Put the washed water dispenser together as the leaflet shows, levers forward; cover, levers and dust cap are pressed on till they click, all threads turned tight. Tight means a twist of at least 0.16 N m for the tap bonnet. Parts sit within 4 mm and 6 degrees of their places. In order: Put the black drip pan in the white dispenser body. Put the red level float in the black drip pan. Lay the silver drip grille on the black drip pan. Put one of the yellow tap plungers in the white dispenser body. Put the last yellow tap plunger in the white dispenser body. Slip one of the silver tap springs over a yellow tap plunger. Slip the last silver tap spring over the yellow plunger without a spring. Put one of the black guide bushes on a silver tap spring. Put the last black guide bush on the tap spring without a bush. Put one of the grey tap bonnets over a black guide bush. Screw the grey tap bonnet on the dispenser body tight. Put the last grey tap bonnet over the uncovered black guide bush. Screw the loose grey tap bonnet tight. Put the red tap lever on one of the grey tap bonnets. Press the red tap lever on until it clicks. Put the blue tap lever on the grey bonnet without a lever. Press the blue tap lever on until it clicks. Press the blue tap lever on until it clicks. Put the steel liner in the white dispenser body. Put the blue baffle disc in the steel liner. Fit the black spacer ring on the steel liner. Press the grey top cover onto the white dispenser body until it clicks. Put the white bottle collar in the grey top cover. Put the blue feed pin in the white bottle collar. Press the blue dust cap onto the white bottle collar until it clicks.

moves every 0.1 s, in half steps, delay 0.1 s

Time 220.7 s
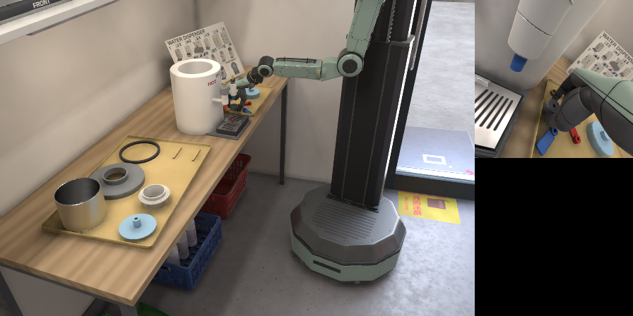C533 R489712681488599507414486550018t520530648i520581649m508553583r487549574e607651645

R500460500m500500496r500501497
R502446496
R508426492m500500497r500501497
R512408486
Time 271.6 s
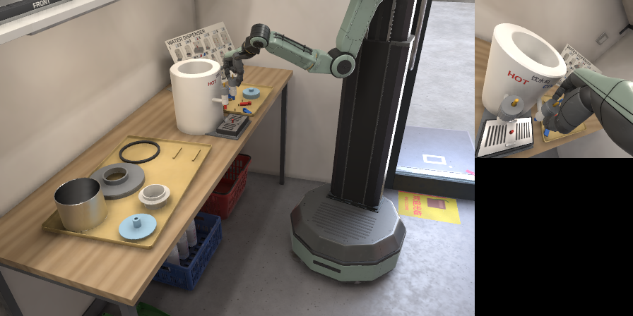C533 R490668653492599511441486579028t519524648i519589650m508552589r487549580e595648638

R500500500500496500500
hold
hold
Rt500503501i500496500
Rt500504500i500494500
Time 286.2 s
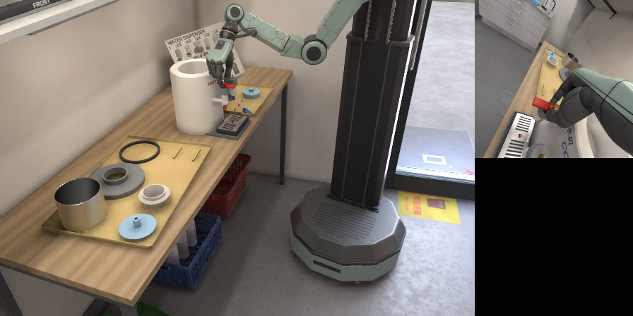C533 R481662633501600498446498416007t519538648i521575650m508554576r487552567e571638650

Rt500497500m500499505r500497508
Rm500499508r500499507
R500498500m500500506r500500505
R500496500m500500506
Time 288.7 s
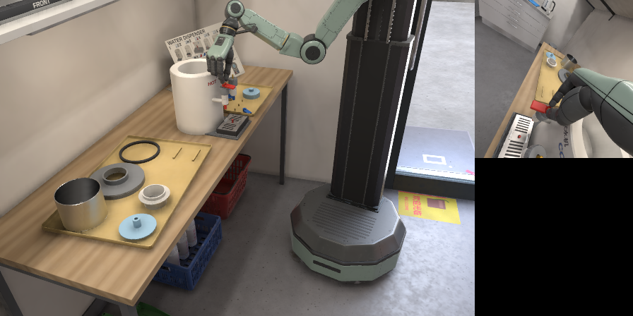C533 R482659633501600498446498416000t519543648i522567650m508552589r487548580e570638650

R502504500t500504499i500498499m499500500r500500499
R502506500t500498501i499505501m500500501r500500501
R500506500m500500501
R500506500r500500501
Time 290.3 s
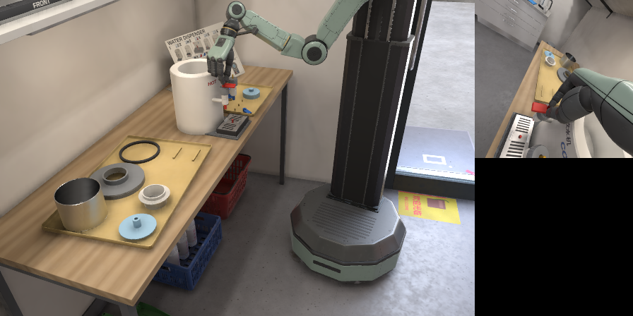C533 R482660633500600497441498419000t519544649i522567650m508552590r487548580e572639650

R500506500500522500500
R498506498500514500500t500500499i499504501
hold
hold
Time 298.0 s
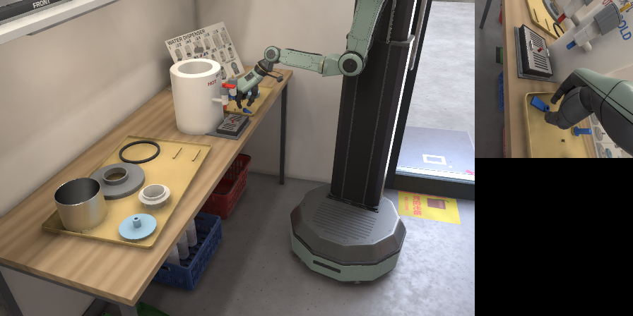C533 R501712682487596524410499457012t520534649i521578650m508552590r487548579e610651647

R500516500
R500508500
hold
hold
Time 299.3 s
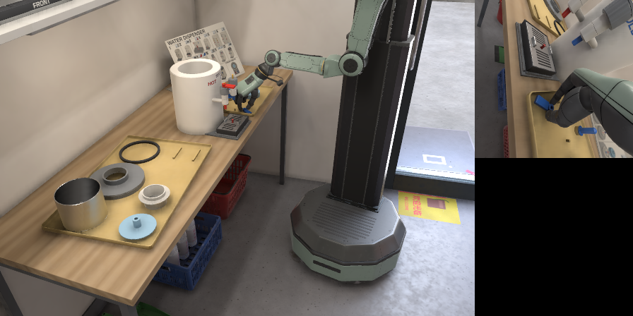C533 R501715682486596525409498458005t519538649i521574651m508552590r487548579e611651647

Rt501506498i501493498m500500498r500500499
Rt501510497i502490496m500499496r500500496
Rt501512496i502489496
R500492500t501512497i501489497m500500496r500500496
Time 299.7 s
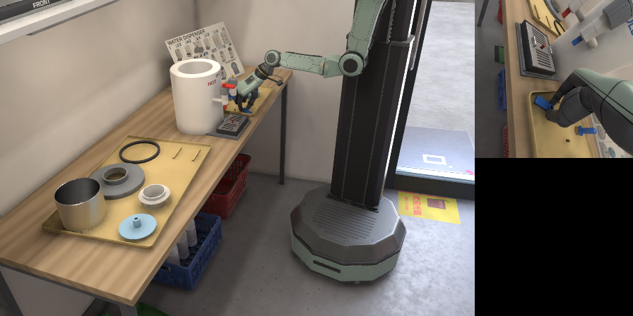C533 R501715682486596525409498458003t520539649i522572650m508552588r487549578e611651647

R500476500i501489497m500500496r500500497
R500460498500498500500m500500496r500500497
R498448498500494498500t502512496i502488496m500500496r500501497
R494428494500486498500t502513496i502487496m500500496r500501497
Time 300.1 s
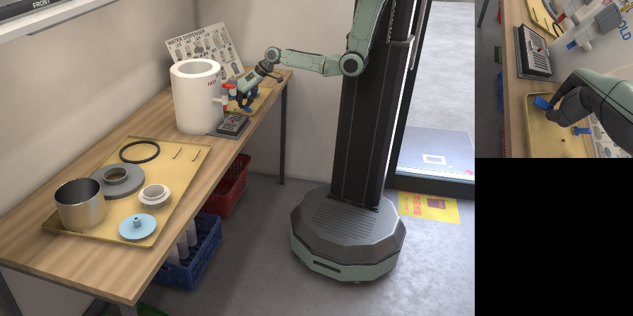C533 R501712682486596525410498457003t519540649i521571650m508552583r487549574e611651647

R490404486500476500500t502515495i503486495m500500496r500501497
R485390478500466500500i503485495m500501497r500501497
R481386474498460498500i502485495m500501498
R477384469498456498500m500501498r500501498
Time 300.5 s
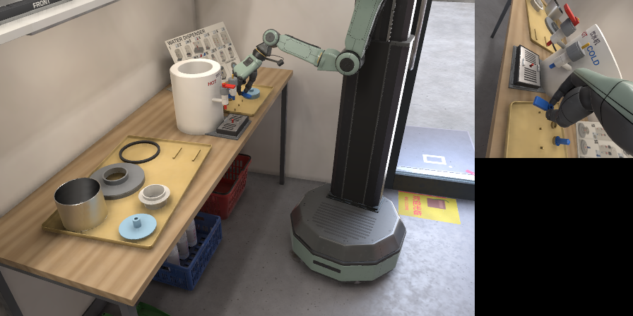C533 R499690679482596523419498442002t519540648i522571650m508552578r487550569e607650649

R475384463498454498500
R475388457498458498500
R477390449498460498500
R480406441498468498500
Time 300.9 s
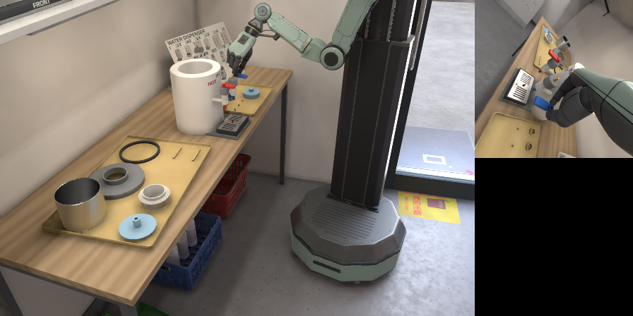C533 R494665670476596516442499419003t519540648i521571650m508553576r487551567e591646656

R486432436498478498500
R492468442500488498500
R497502454
R499526472
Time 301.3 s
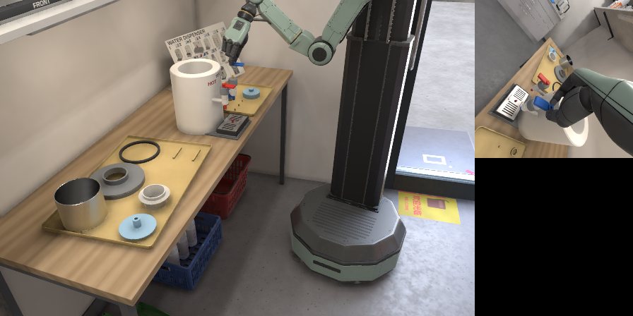C533 R490650657474596512457499410003t519540648i521571650m508553576r487551567e580642656

R500532488498500500500
R500524498
R500512500
hold
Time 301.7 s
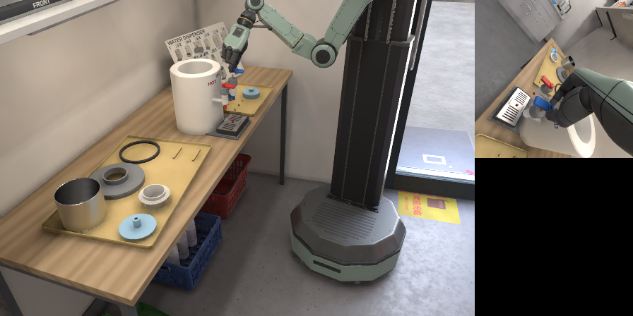C533 R490656653475596511457499410003t519540648i521571650m508553576r487551567e583643654

hold
hold
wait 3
R500502500498504498500
R498504502494512498500
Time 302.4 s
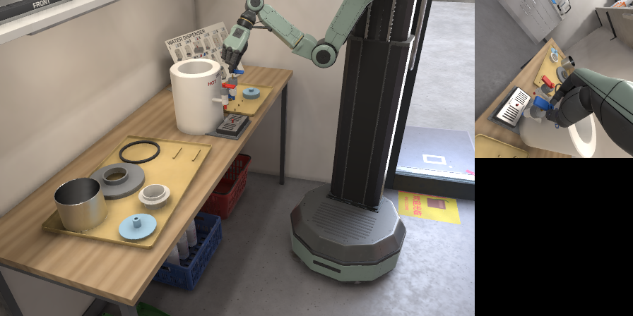C533 R490656653475596511457499410003t519540648i521571650m508553576r487551567e583644654

R496506502492516498500
R498508502494512498500
R498510500498506498500
R500510500
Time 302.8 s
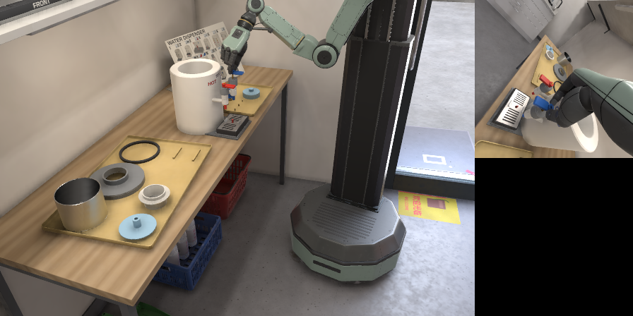C533 R490657654477597508449495414003t519540648i521571650m508553576r487551567e585644654

R500510500500502500500
R500512500
R502510498
R502510500
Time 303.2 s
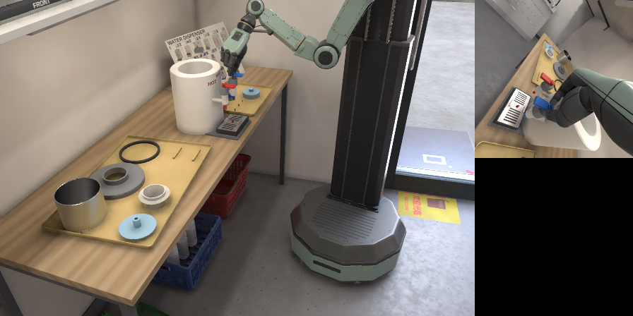C533 R490660654478597509448496415003t519540648i521571650m508553576r487551567e586645654

R500510500
R500510500
R500506500
R500504500
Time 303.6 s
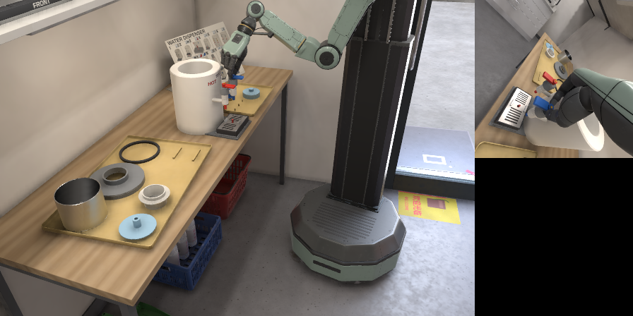C533 R490662654478597509448495415003t519540648i521571650m508553576r487551567e587645653

hold
hold
R500500500
hold
hold
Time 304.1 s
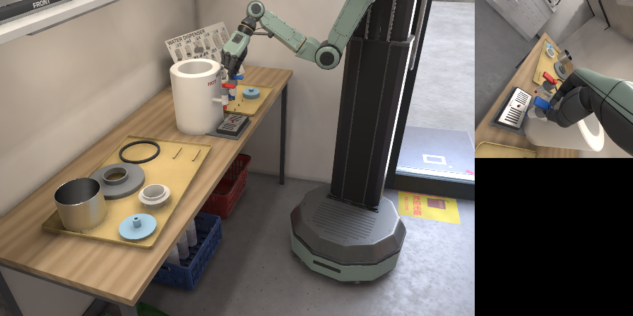C533 R490662654478597509448495415003t519540648i521571650m508553576r487551567e587645653

hold
R500500500t503515496m500501500r500501500
hold
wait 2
Rt502510497i501490497
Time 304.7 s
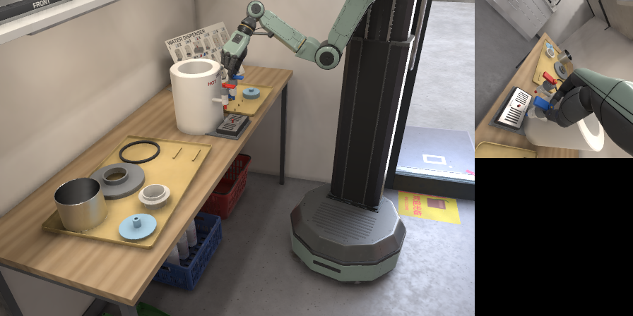C533 R490662654478597509448496415003t519540648i521571650m508554576r487552567e587645653

R500502500t501503499i501497499
R500504500t500499500i500501500
hold
R500504500t500499500
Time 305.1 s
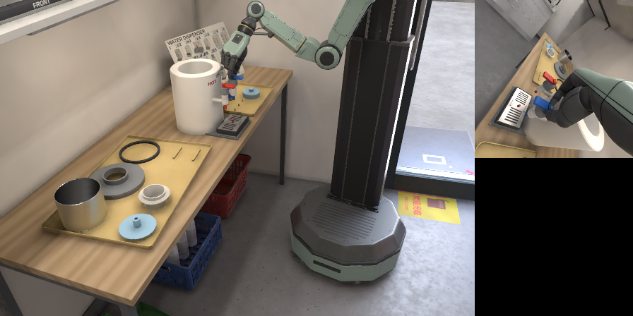C533 R490662654478597509448496415006t519539648i521573650m508554576r487552567e587645653

Ri500501500
Rt500497500i499503500
Rt501494500i499507500m500500502r500498504
Ri499505500m500498508r500499506
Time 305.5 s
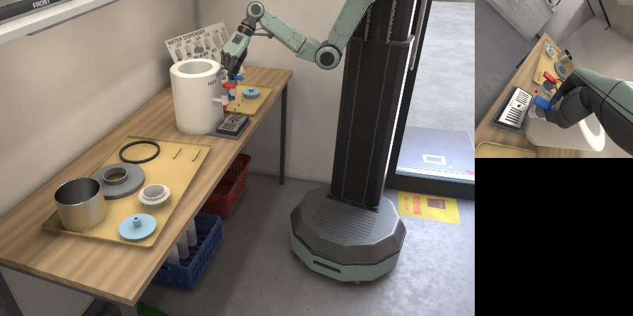C533 R490663654478597509448496415009t519537648i521575650m508554576r487552567e587645653

Rt501497500m500499505r500499506
Rm500499507r500499507
R500498500m500501505
R500494500t499500500r500499504
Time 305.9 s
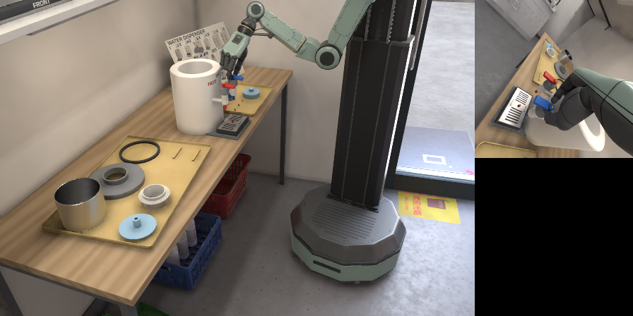C533 R490663654478597509448496415014t520533648i520580650m508552584r487549576e587645653

R500488500m500500503r500499502
R500484500m500499503r500499502
R502484500m499500502
R504486498m499500502
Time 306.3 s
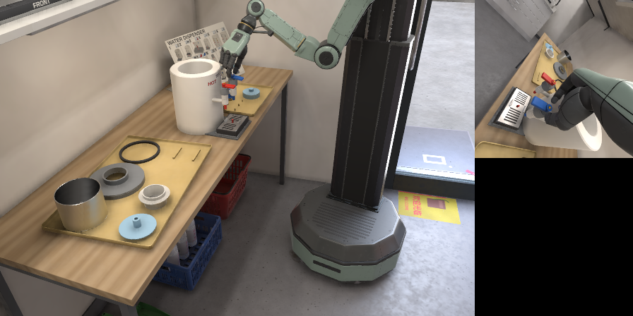C533 R490660654478597509448496415014t519532648i520580650m508552588r487548580e586645653

R504492498m500500501
hold
R500500500
hold
Rt500502500i500497500
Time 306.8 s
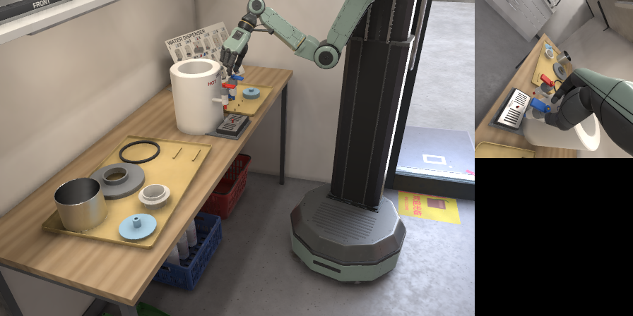C533 R490658653478597509448496415014t519533648i520580650m508552589r487548580e586645653

Rt501505500i501494500
Rt500504500i501494500
Rt500504500i501493500
Rt500503500i501494500
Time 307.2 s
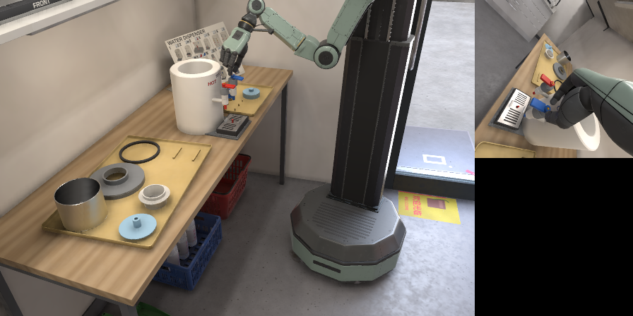C533 R490658653478597509448496415008t520536648i521574651m508552589r487548580e586645654

Rt500504500
Rt500504500
Rt500504500i500499500
Rt500502500
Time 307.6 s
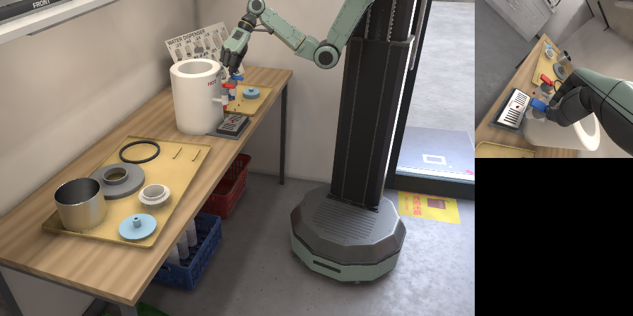C533 R490658653478597509448496415000t520541649i522569651m508552589r487548580e586645654

Rt500506498i501492497m500500499r500500499
Rt500501500i500499500m499500500r500501500
R500502500t500502499i500498499
R500504500t501508497i501492497m500500497r500500497
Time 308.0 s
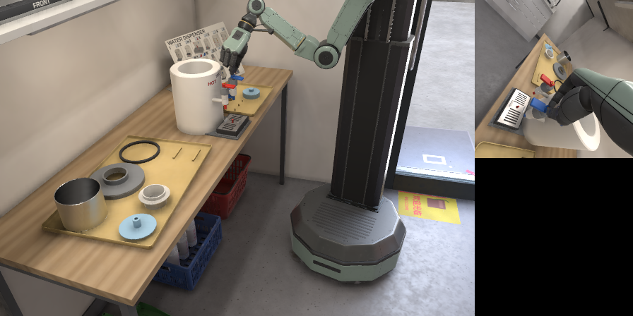C533 R490658653478597509448496415000t520545648i522565650m508552589r487549580e586645654

R500506500t500500501i500503501m501500500r500499500
R500506500
R500506500m500500502r500500502
Rt500498501i499503501
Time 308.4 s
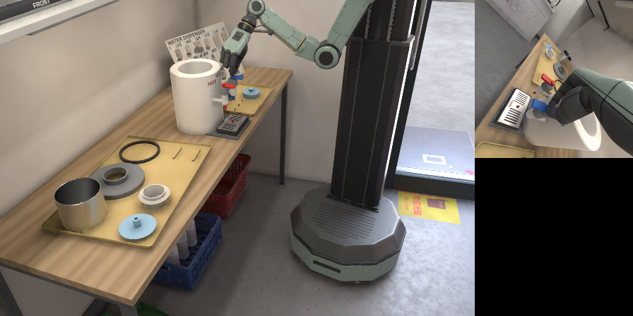C533 R490659653478597509448495415000t520546648i522565650m508552589r487548579e586645653

R500506500i499504500
hold
Rt500499500i499504501
Ri499504502
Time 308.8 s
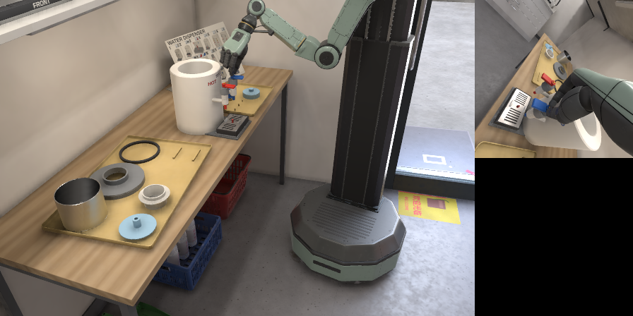C533 R490660654477597509448495415000t519545649i522566649m508552589r487548580e586645653

R500504498i499504502
Ri499504501
Ri499504501
hold
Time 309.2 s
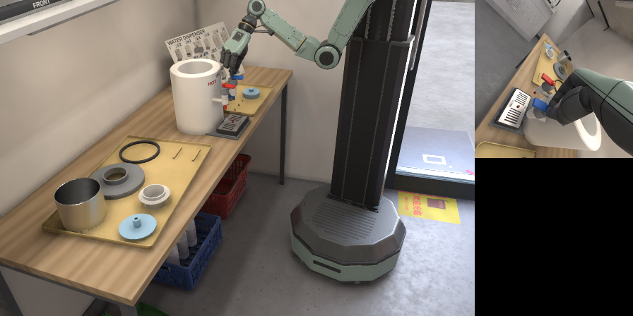C533 R490660653477597509448495415000t519544649i522567650m508552589r487548580e587645653

hold
Ri499504501
Ri499504501
R498508500t500501500
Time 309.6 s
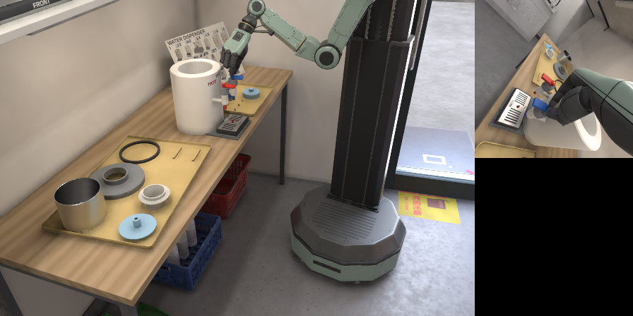C533 R490660653478597509448495415000t519544649i522567650m508552589r487548580e587645653

R498512500
R500514500
R500520498i499504501
R498526498
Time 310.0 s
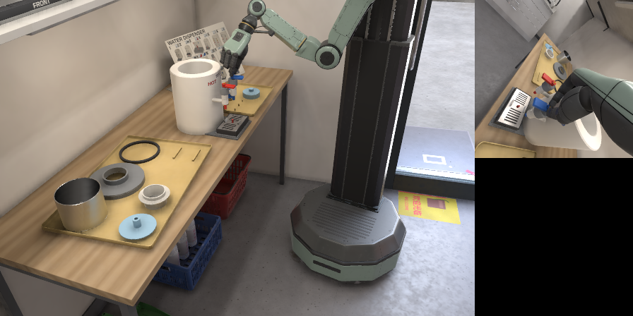C533 R490660654477597508448495415000t519545649i522568650m508552589r487548580e587645653

R498530498
R500532500t501501499i499505501
R500530500
R498520498
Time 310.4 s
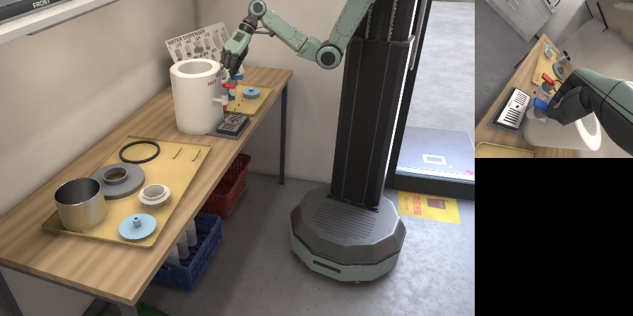C533 R490660654476597508448494415000t519544648i522568650m508552589r487548580e587645653

R498512498t501502499i500501500
R498506498t501506499i501495499m500500498r500500498
R500500500m500500497r500500497
R500500500m500500497r500500497
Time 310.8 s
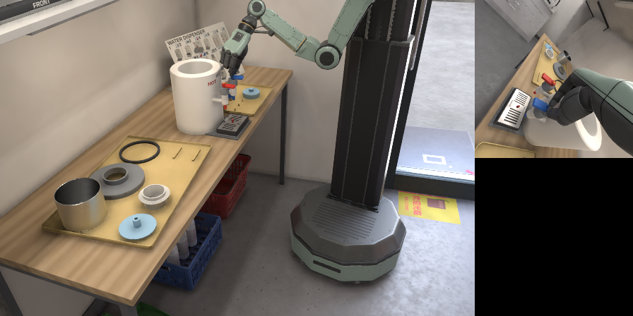C533 R490660653477597508448495415000t519544648i522566650m508552588r487548579e587645653

Rt501506498i501495498m500500497r500501498
Rt501505498i501495498r500501498
Rt501505498i501495498m500500497r500501497
R500504500t500503499i500497499m500500496r500500497
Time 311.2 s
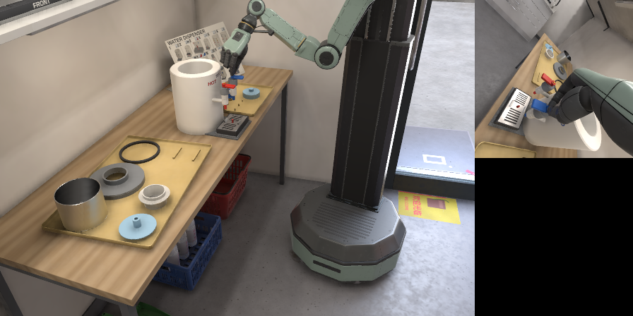C533 R490660653477597509448495415000t520550647i523564649m508553585r487549576e586645653

R500508500t501506499i501494498r500500497
R500512500t501507498i501493498m500500496r500501497
R500516500m500500496r500501497
R500522500t501504498i501495498r500501497
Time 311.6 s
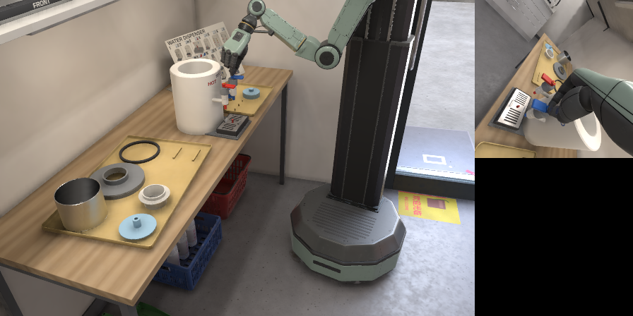C533 R490660653477597509448495415000t519550647i522563649m508553580r487550571e587645653

R500530500t501502500i501497499m500501497r500501497
R500536500t501500500i500499500m500501499r500501499
Rm500500501r500500501
Rt501499500i500501500m500499503r500499503
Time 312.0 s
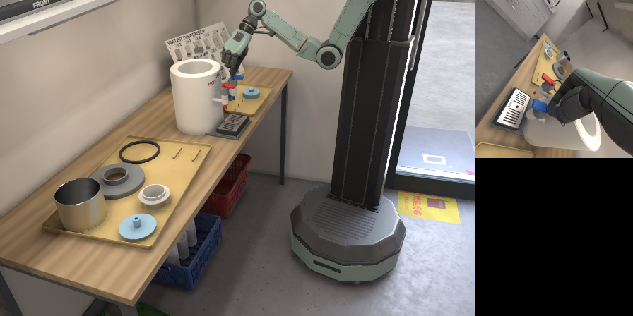C533 R490660653476597508448494415000t519550647i522563649m508554577r487551568e587645653

R498524502t501498501m500499504r500499503
R500514502i500502501m500500504r500499503
R500506500t501501500i500498500
R500502500t501505498i501494498m500501500r500500499
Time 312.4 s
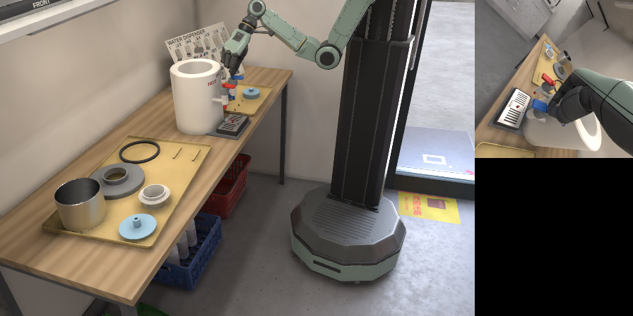C533 R490660653477597508448495415000t519550647i522564649m508553582r487550572e587645653

R500502500t501503499i501497499m500500497r500501497
Rt501502500
Rt501500500i500499500
Rt500499500i499500500r500500501
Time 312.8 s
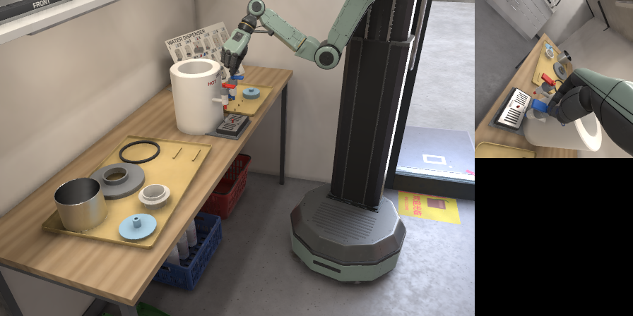C533 R490660653478597509448495415000t520549647i522563649m508553579r487551570e587645653

R500502500m500500501
Rt500501500i501500500m500500501r500499500
Rt500501500m500501500r500500499
Rt500499500i500501500m500500499
Ri500502500
Rt500498500
Rt500496500i499505500
Rt500490501i498511501m500500502r500499503
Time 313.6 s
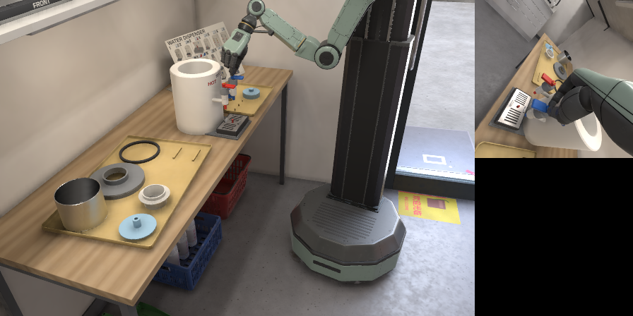C533 R490660653478597509448495415000t519548647i523564649m508553579r487551570e586645653

Rt500483501i497517501m500501505r500499506
Rt500488501i497516501m500500505r500499506
Ri499506501m500501504r500499506
Ri500499500m500500503
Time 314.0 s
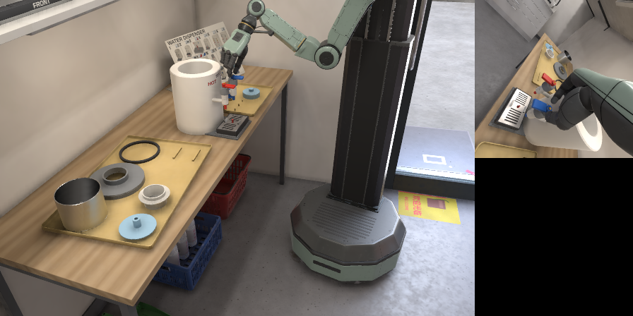C533 R490660653478597509448496415014t519534648i520580650m508553583r487549575e587645653

Rm500500503
Ri500498500r500500501
Rm500500502
Rm500500502
hold
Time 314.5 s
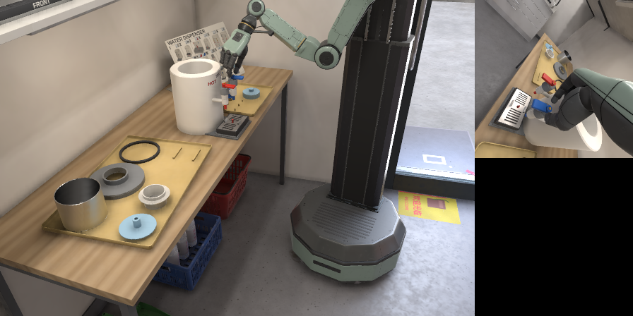C533 R490660653478597509448496415015t519532648i520580650m508553588r487549579e587645653

Rm500499501
R500500500500498500500
R500498500500494502500
R502496500502492502500
R502494500504490502500
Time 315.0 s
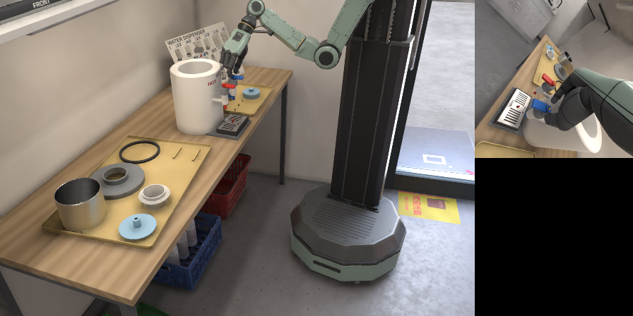C533 R490660653477597508450495413015t519532648i520580650m508552589r487549579e586645653

R500494500504490502500
R500496500502490500500
R502496500502490500500
R502494500502490502500
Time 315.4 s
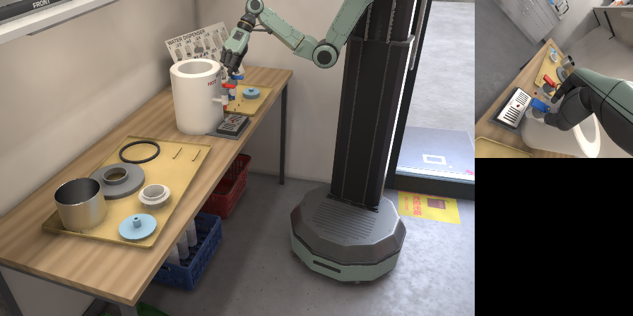C533 R490659653475596509457497410015t519532648i520580650m508552589r487549579e585644654

R500494500502490502500
R500496500502494500500
hold
hold
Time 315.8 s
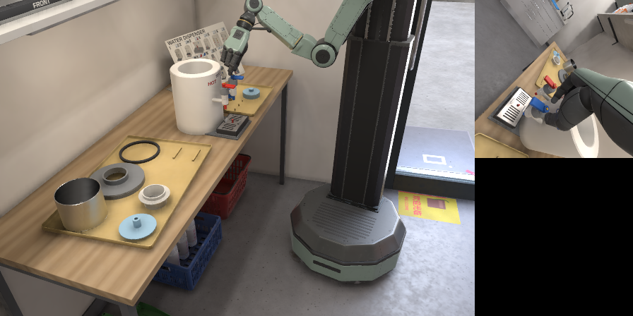C533 R490658653474596509462498407015t519532648i520580650m508552589r487549579e583643655

hold
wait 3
R500508500500496500500
R500516498500494500500
R500518500500492500500
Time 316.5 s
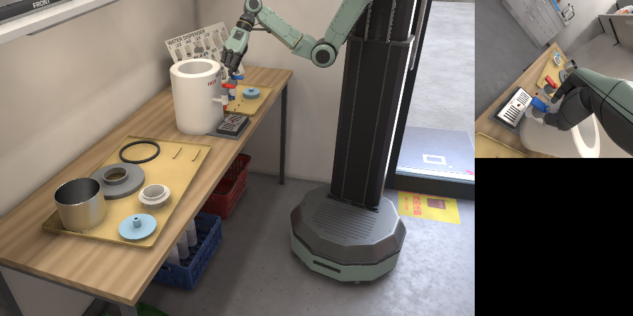C533 R490659653474596508464498407015t519532648i520580650m508552589r487549579e583643655

R500516500500492500500
R500514500500494502500
R502514500500494502500
R502510500500496500500
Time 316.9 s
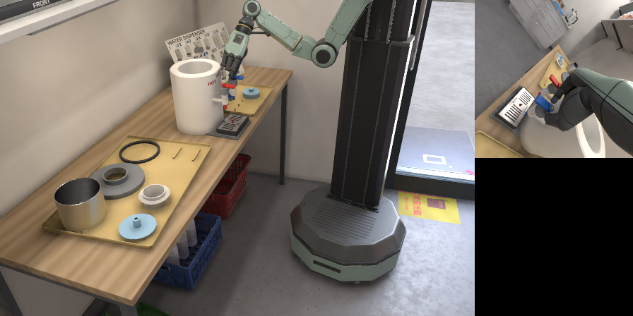C533 R490663653473596507469498405015t519532648i520580650m508552589r487549579e584644655

hold
hold
Ri500498500
Rt500504500i501494500
hold
